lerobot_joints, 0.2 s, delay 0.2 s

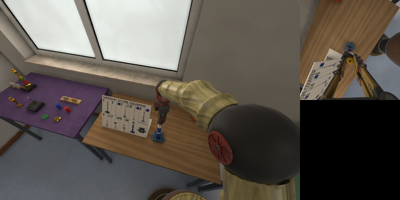R joints -42 8 27 93 0 52 -92, 438 371 316, 0 0 -100, -71 -70 0, 26. Torso joints 258. Camera 42 233 995, 57 31 -76, 48 -88 0
{"j1.pos": -42.4, "j2.pos": 8.1, "j3.pos": 27.4, "j4.pos": 92.6, "j5.pos": -0.3, "j6.pos": 51.5, "j7.pos": -92.2, "grip.pos": 19, "t1.pos": 258.2}

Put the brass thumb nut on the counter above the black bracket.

{"j1.pos": -42.4, "j2.pos": 8.1, "j3.pos": 27.7, "j4.pos": 92.6, "j5.pos": -0.6, "j6.pos": 51.2, "j7.pos": -39.9, "grip.pos": 12, "t1.pos": 258.2}
